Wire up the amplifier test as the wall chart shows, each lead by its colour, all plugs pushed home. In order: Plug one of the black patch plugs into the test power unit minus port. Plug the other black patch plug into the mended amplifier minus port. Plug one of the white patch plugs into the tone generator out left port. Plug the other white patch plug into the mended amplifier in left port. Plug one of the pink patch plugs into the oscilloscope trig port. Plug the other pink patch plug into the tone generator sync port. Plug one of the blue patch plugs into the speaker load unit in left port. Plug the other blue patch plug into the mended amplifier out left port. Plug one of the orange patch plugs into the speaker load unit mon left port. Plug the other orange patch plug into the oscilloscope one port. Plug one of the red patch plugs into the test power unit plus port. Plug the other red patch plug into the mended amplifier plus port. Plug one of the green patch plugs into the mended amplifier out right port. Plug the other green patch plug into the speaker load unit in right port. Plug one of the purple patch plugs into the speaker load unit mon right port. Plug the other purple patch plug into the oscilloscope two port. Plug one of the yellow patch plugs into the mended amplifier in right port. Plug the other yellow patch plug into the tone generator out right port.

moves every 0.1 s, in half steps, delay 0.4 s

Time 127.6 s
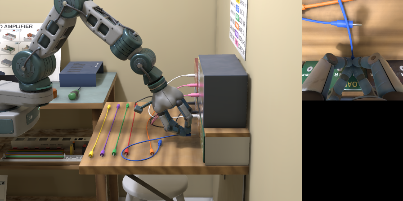C516 R526633633550587497565465567004t500487655i514500655m500510654r491500654e439532651

R509500500501502502500
R516500501499504503500
R516500501
R512498501
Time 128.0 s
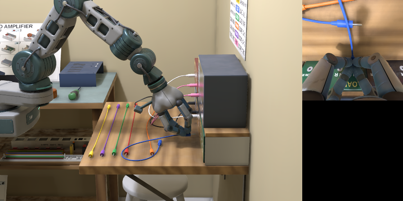C516 R526633633550587497565465567004t500487655i514500655m500510654r491500654e439532651

R510500497
R510500497
R509500500
R507498501
